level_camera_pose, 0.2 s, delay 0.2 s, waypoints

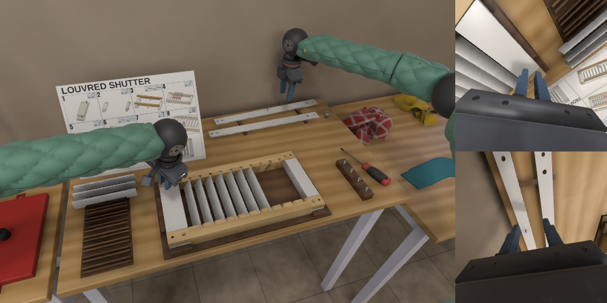R 232 628 966, 0 100 -1, 32 0 -95, 47. L -176 643 529, -20 97 15, -78 -25 58, 14. Base. Camera 736, 0 70 72, 100 -1 0
R558657492500600499532500405047 L456661382480597515422475558014 B500500500

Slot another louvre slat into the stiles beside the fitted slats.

L431660381492599511442486580014 B500501500
